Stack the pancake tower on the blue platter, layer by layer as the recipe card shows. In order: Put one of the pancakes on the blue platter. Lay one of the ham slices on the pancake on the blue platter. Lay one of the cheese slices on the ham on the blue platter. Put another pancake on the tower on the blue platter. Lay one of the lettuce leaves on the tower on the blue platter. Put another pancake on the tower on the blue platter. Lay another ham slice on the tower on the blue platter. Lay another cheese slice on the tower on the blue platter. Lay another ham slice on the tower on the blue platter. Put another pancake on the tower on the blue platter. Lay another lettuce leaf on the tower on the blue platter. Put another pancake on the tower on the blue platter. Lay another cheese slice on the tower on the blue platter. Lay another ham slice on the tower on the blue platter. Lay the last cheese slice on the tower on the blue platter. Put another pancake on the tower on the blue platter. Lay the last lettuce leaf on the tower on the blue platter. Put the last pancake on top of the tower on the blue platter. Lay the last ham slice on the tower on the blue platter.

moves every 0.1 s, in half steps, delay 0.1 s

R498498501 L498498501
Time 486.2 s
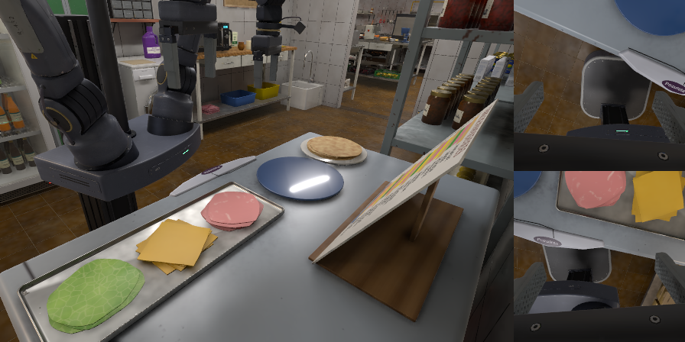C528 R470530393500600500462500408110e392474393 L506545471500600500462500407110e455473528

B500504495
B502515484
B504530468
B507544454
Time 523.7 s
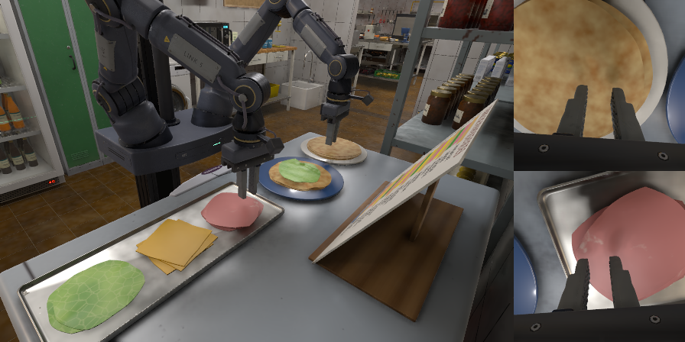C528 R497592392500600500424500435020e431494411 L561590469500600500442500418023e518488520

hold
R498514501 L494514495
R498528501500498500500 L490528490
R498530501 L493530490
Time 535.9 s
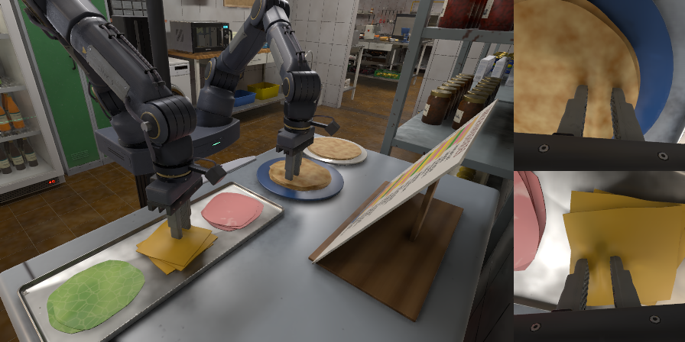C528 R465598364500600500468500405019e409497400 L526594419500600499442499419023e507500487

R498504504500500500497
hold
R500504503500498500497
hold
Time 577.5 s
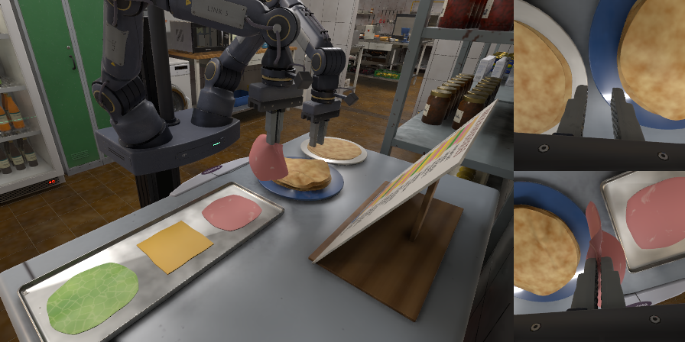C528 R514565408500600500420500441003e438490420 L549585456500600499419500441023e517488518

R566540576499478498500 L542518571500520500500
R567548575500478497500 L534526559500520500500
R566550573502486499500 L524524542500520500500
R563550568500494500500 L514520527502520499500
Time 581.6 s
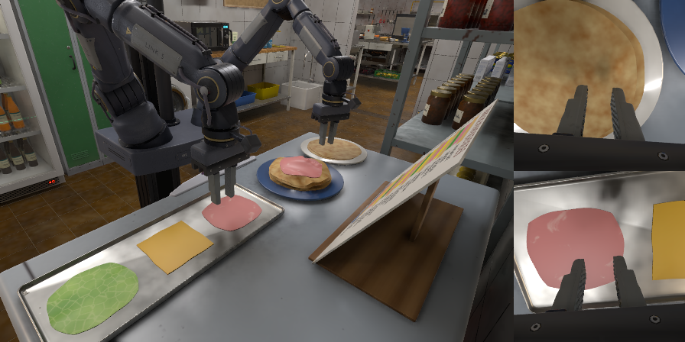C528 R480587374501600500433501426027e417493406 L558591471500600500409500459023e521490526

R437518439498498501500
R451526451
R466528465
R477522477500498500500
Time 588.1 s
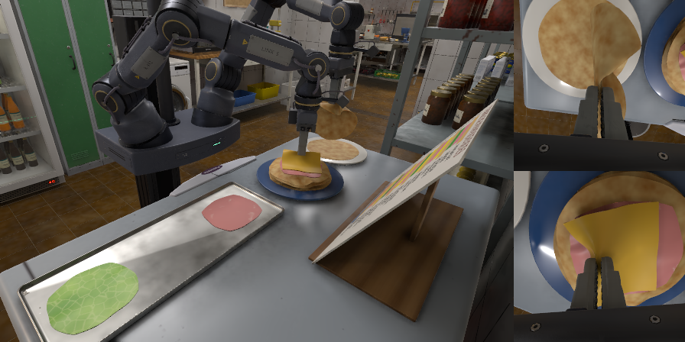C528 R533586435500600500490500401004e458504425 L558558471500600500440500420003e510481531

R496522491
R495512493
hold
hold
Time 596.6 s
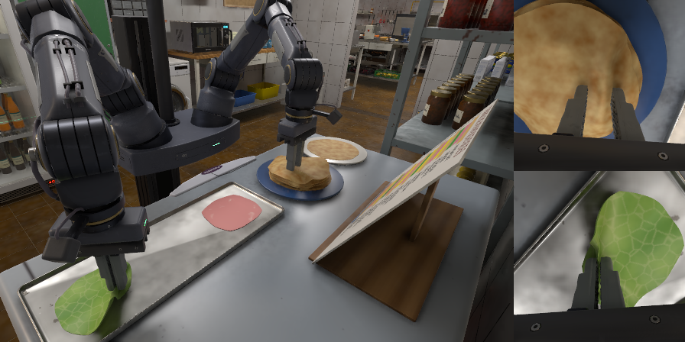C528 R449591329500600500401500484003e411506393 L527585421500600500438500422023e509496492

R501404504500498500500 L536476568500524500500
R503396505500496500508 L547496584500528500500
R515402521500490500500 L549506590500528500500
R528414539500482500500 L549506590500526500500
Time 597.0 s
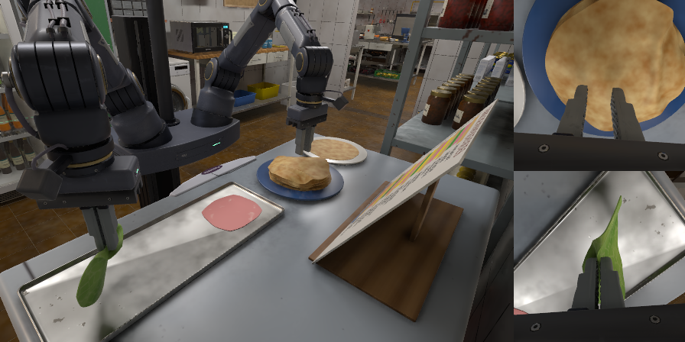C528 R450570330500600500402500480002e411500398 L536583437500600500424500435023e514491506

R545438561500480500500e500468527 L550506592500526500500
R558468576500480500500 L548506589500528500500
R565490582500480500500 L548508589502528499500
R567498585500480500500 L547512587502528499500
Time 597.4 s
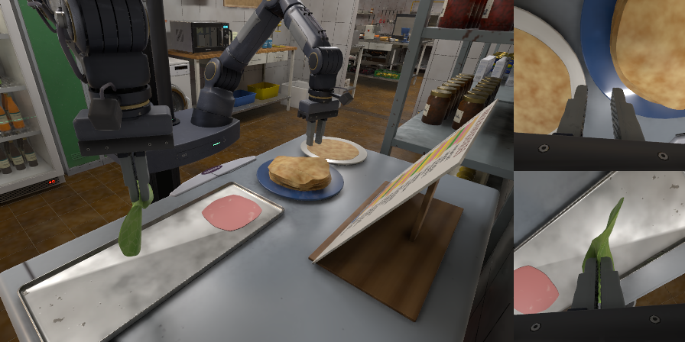C528 R462562345500600500406500465003e411493405 L547585457500600500412500453023e518488519

R564500584500482500500 L540520574500526500500
R566500583500482500500 L531526559500526500500
R567500585500480500500 L522526546500528500500
R567502585502480499500 L516522530500526500500
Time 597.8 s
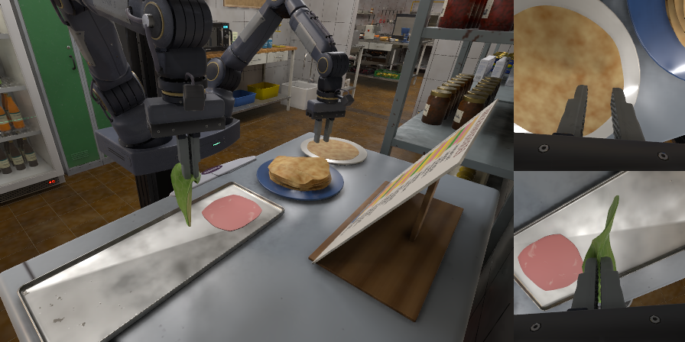C528 R477562363500600499412500452003e415489410 L554590470500600499404500472023e521489527

R564502584502480499500 L506512515500514500500
R567502585500480500500 L501504504
R566500583500482500500 L498500501
R566500583500480500500 L498500501502500499500
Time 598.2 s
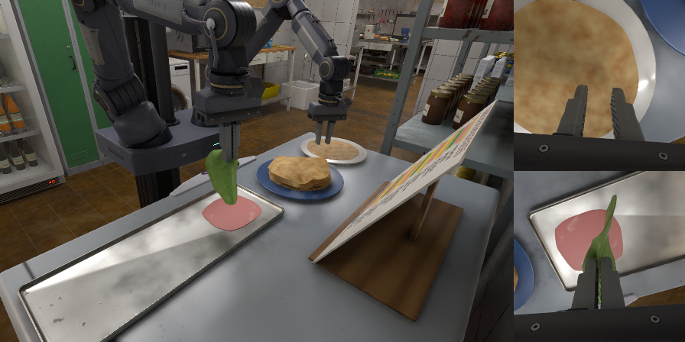C528 R490562379500600500419500441003e420488412 L555591472500600499402500478023e522489528

R565500586502480499500
R564500584502482499500e544512511 L498498501
R566504583500484500500e550514512
R566508583500486500500e556516517
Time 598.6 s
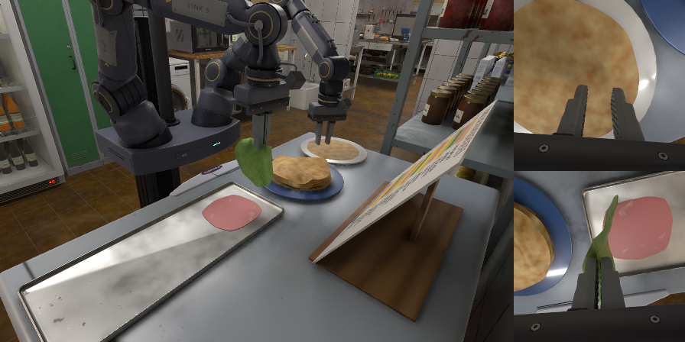C528 R507563399500600500429500429003e432489416 L555591472500600500402500478023e521489528

R565514582499492498500e558518520
R566524580499496498500
R564534577
R561542570
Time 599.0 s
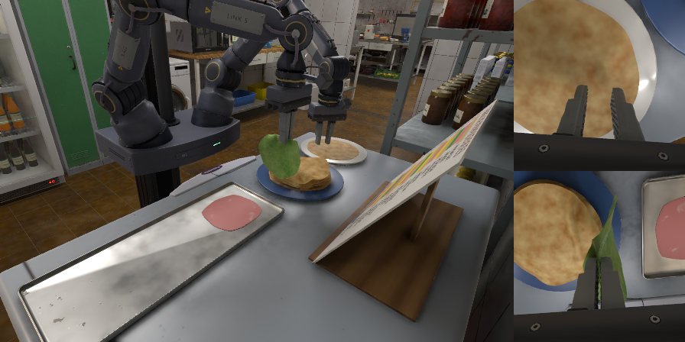C528 R522568417500600500432499426003e445494422 L555592472500600500402500478023e521489528

R560548568
R557552567502500499500
R551550559
R541546547
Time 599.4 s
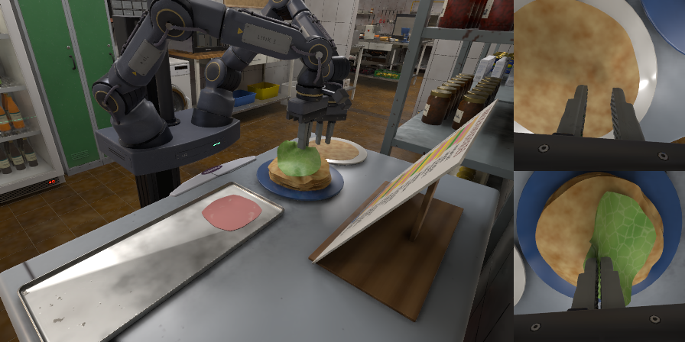C528 R535580431499600500432500426003e459502428 L556592472500600500402500478023e521489528

R522544528
R508544511
R498534501
R496524498
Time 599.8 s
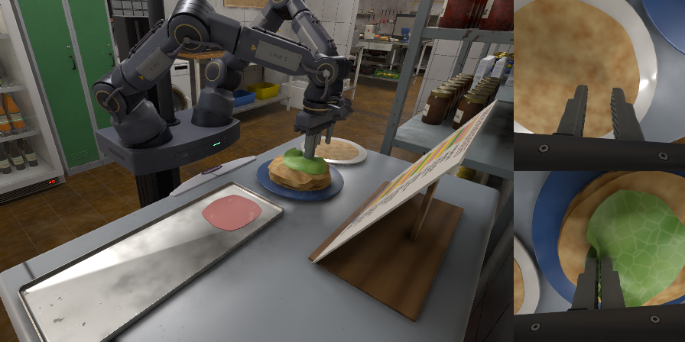C528 R538588434500600500432500426003e463506430 L556592472500600500402500478023e521489528

R494512499
hold
hold
hold
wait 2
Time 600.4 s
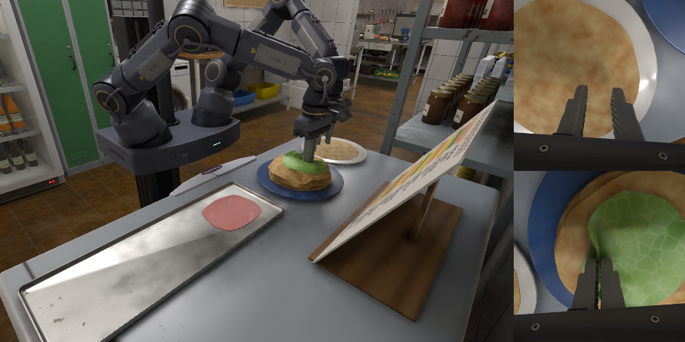C528 R538590434500600500432500426003e463507430 L556592472500600500402500478023e521489528

R497504500500500500519
hold
hold
hold
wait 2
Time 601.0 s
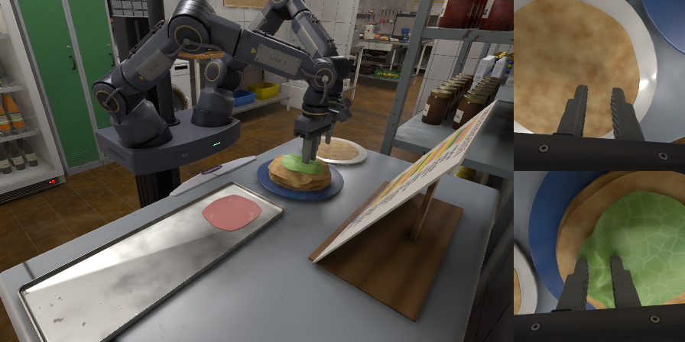C528 R538590434501600500432500426021e463507430 L556592472500600500402500478023e521489528

R494500499
R494486499
R491470494500502500500
R479460478500510500500
R464462459500518500500
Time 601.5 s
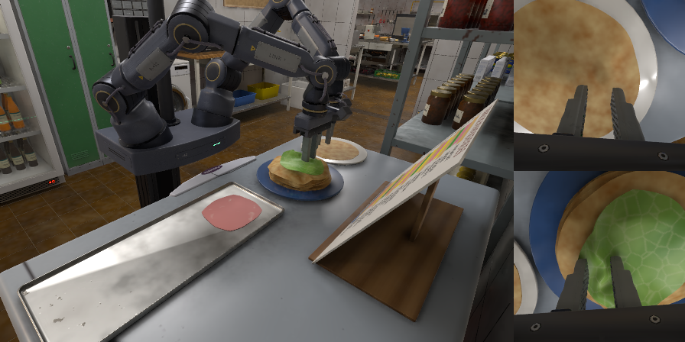C528 R538587434500600500432500427022e462506430 L556592472500600500402500478023e521489528

R447480439500524500500
R437498424500526500500e451478458
R433508418500528500500e451484454
R433512418500528500500
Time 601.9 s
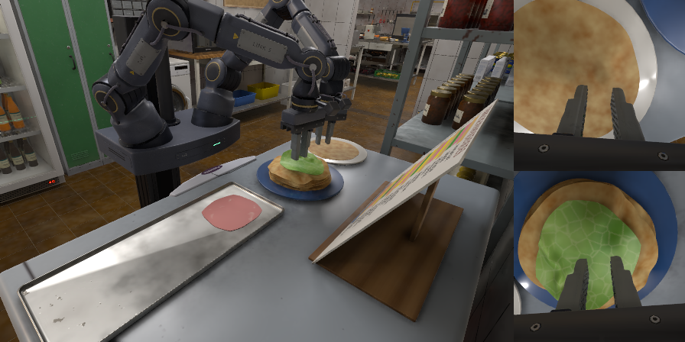C528 R528583422500600500421500439022e453499424 L556592472500600500402500478023e521489528

R434510420500528500500
R433510422500528500500
R433512422500526500500
R437514424500526500500
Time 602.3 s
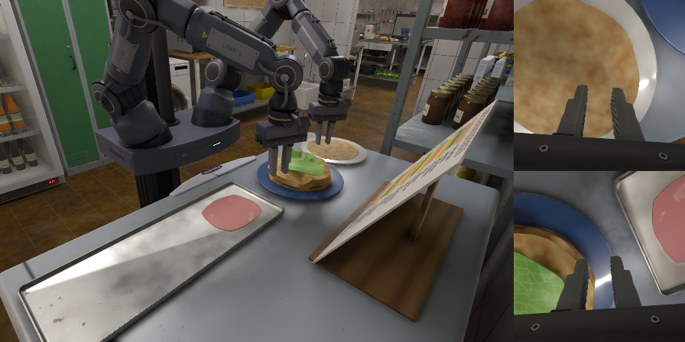C528 R512586402501600500409501459022e439495415 L555592472500600500402500478023e521489528

R443522433500528500500
R455528446500528500500
R468528461498528501500
R478522476498526501500
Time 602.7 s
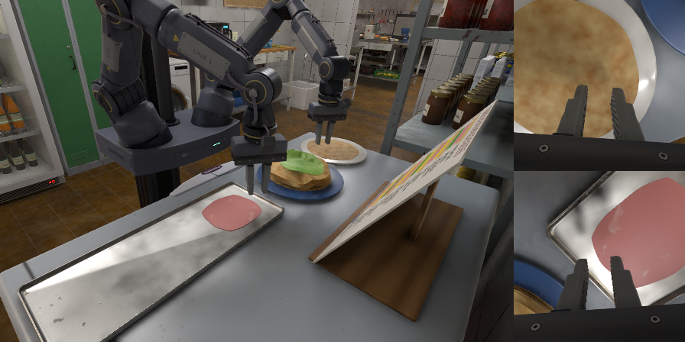C528 R501591388500600500402500479022e435495411 L555592472500600500402500478023e521489528

R486512488500516500500
hold
hold
hold
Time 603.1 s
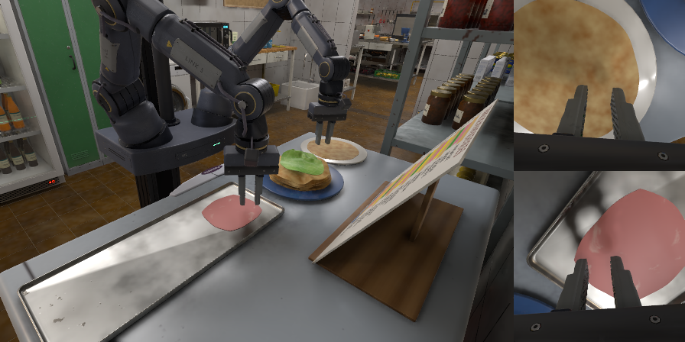C528 R498593386500600500401500489022e435496411 L555592472500600500402500478023e521489528

R500516503500496500500 L498514501
R500530503500494500500 L497530502
R500530503 L497530502
R500520503500498500500 L498518501
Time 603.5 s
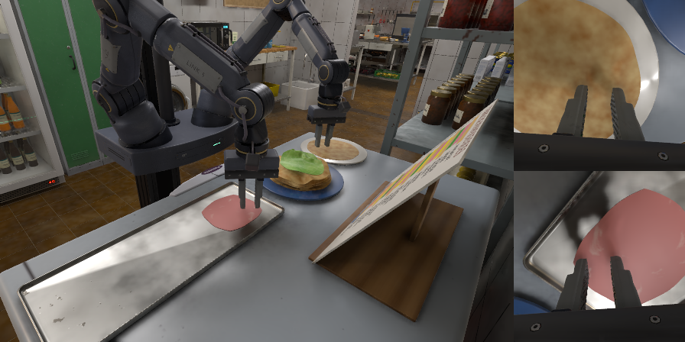C528 R499598386500600500401500486022e436498410 L555596472500600500402500478023e523491526

R500508503500498500500
R498506501
L497504500
R498506501500500500497 L497504500500500500497
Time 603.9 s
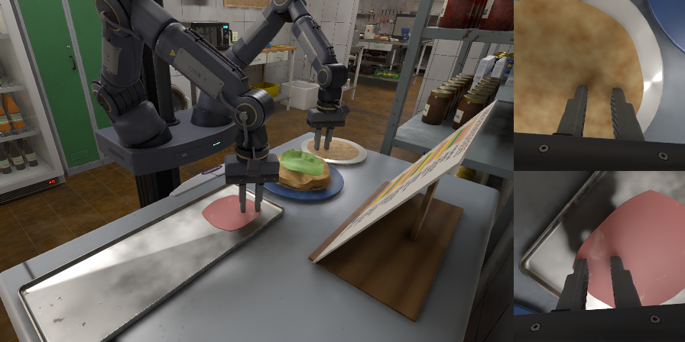C528 R499599386500600500401500486022e437498410 L555597472500600500402500478023e523491526

hold
hold
R498506501500500500496 L497504502500500500496
R500506503500500500508 L498504501
R497506502500500500497 L498504501500500500497
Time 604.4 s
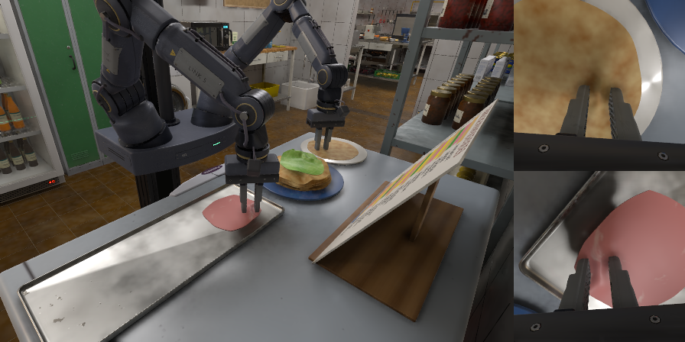C528 R499599386500600500401500486018e437498410 L555597472500600500402500478019e523491526

hold
L498504501500502500497
R500506503500500500497
L498504501500500500497
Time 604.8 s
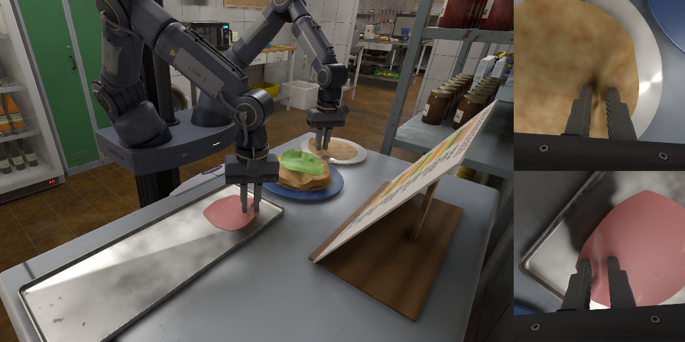C528 R499599386500600500401500486013e437498410 L555597472500600500402500479014e523491526

R498506504500500500497
L498504501500500500497
R497506502501498502497
L497504502500500500497
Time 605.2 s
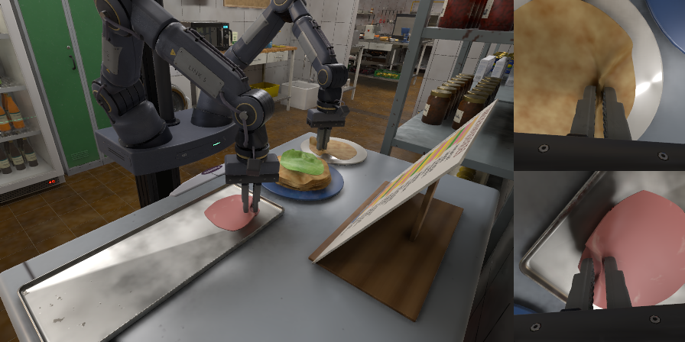C528 R499599386500600499401500486006e437498410 L555597472500600500402500478007e523491526

R497506502502500499497
hold
hold
hold
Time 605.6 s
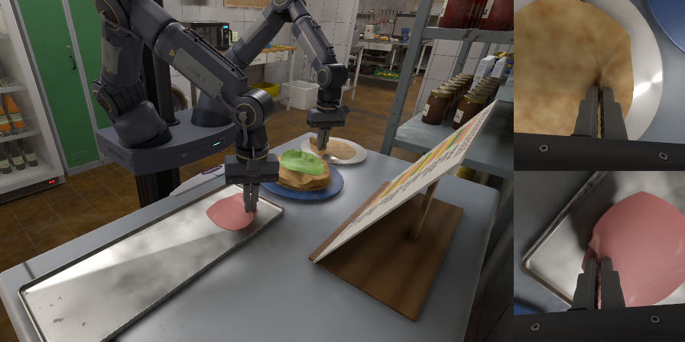C528 R499599386501600500401501485003e436498410 L555597472500600500402500478003e523491526

hold
R497506502501500502508
hold
hold
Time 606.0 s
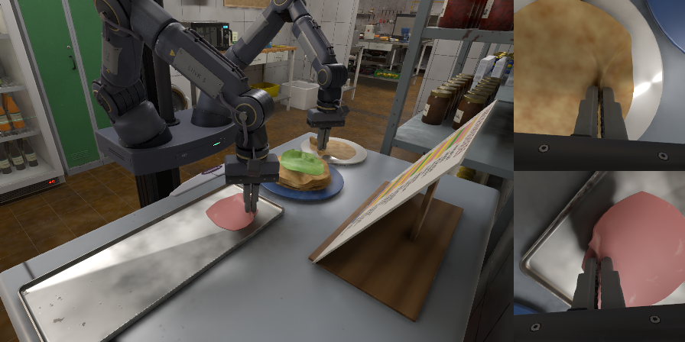C528 R499599386500600500401500485003e437498409 L555597472500600500402500478003e523491526

hold
hold
hold
R497484502 L497492502
R497460502 L497478502
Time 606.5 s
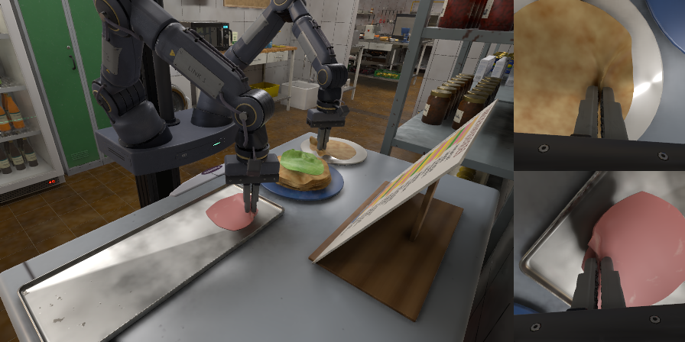C528 R499598386500600500401500485003e437498409 L555597472500600500402500478003e523491526

R500436503499498498500 L498462501
R498420501499494498500e477476509 L500452503500498500500
R498406501500486500500e474478508 L500444503500492500500
R500400503501476502500 L500438503500482500500
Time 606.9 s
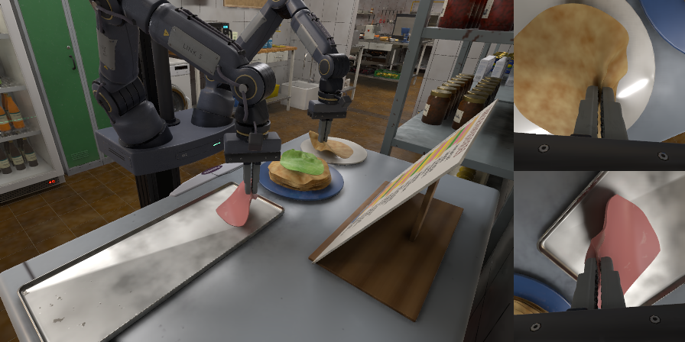C528 R499581386501600500402501480003e431492412 L555587472500600500403500476003e520487529

R506398513500472500500 L501434504500474500500
R514408527500472500500 L501432504500468500500
R531436551498472501500 L500434503500466500500
R546466573498472501500 L502436503500466500500
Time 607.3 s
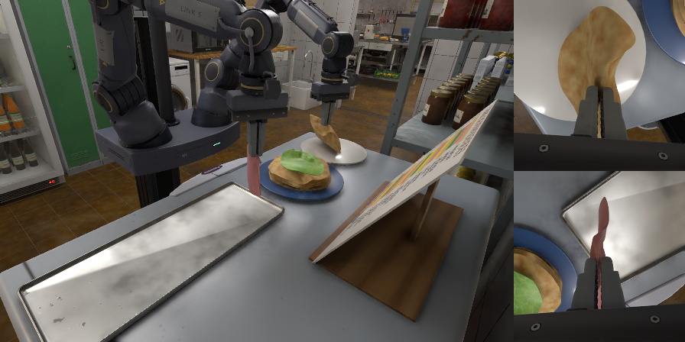C528 R501563390501600500407501462003e428489415 L556574473500600500409500458003e515484532

R557492585500472500500 L501440504500466500500
R558512582500474500500 L501450504500466500500
R559526581500472500500 L498456501500466500500
R561534577502472499500 L498464501500466500500
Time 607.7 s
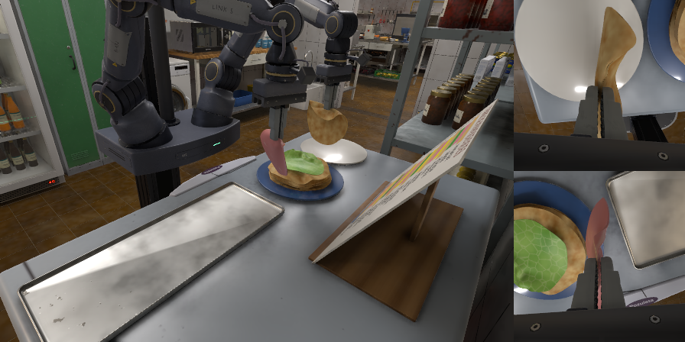C528 R514563408500600500417499444003e436489420 L556562473500600500423500436003e511481534

R561542570502476499500 L498472501500466500500
R560546565499478498500 L498482501500468500500
R562550567499486498500 L498490501500480500500
R559548563e562546522
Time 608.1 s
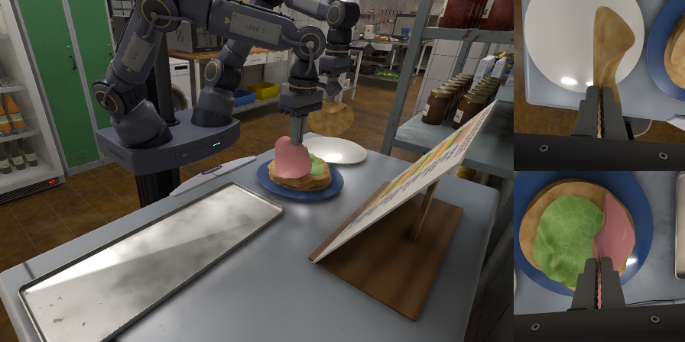C528 R530574425500600500429500430003e453498426 L556557473500600500441500419003e509480534

R551546555
R541544544
R523542526
R507544510
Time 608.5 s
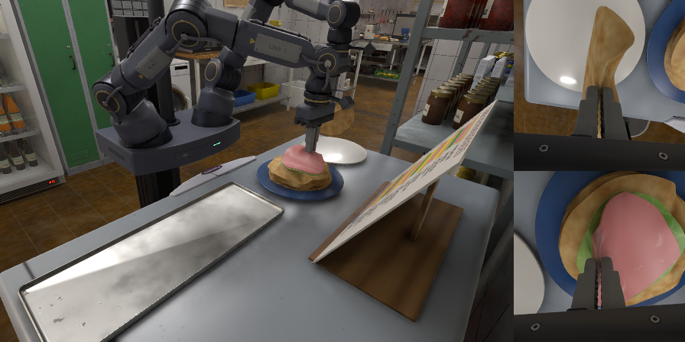C528 R539584434500600500429500430003e463506431 L557557474500600500442500419003e509480534

R498534501
R496524498
R496512498
L497498500
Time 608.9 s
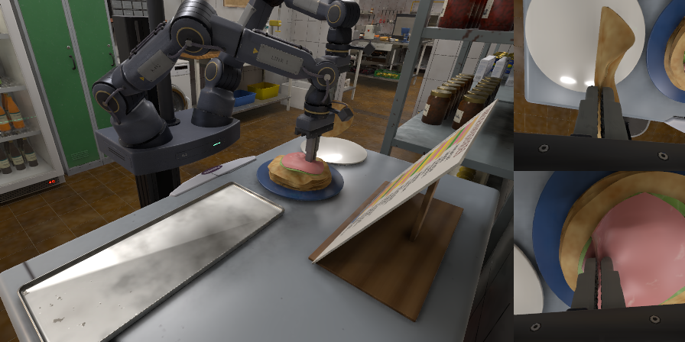C528 R539589434500600500429500430003e464508430 L556557474500600500441500419003e509480534

hold
hold
hold
hold
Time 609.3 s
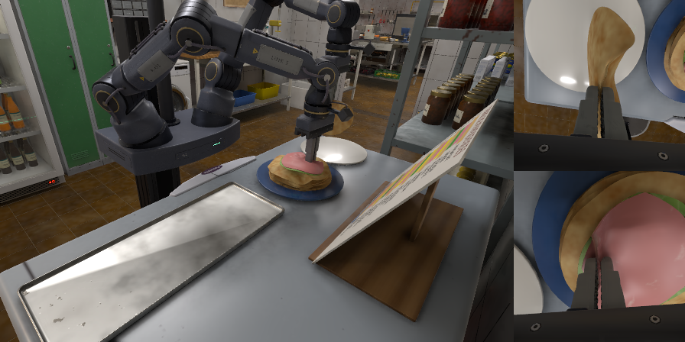C528 R539589434500600500429500430003e464508430 L556557473500600500441500419003e509480534

R496504498500500500519
hold
hold
hold
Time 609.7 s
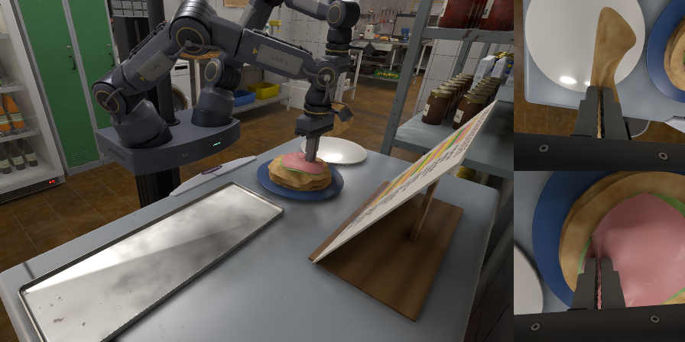C528 R539589434501600500429500430003e464508430 L556557473500600500441500419003e509480534

hold
hold
R494500499
R494486499
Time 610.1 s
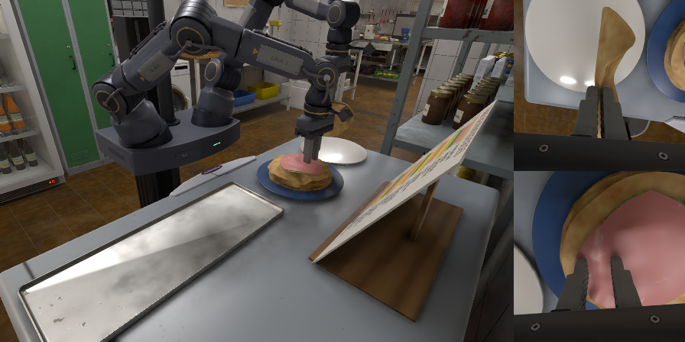C528 R540589434501600500429500430022e464508430 L556557473500600500441500419003e509480534

R495468496 L495498496
R486448488 L489498478
R472440478500500500538 L483498455e516510474
R452450456500498500500 L478500437
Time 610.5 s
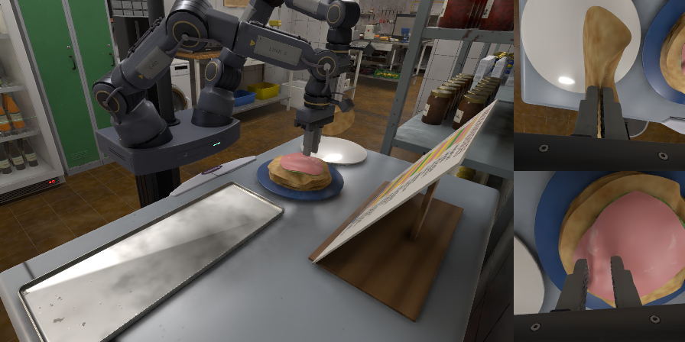C528 R537580432500600500429500430022e460503429 L555557469500600500441500419003e510481531

R436464437 L474504425
R428472429501498502500 L463514413
R424478426501498502500 L453524409
R423482429500498500500 L448532412
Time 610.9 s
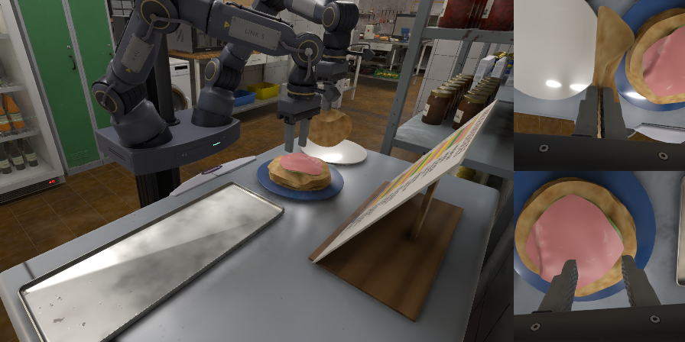C528 R524574419500600500430500428051e450496424 L549559453500600500441500419003e512483522

R424480431500496500500e434478466 L445538419
R427480431e437484469 L445542421
R426482430 L443546423
R426482430500498500500 L443546423
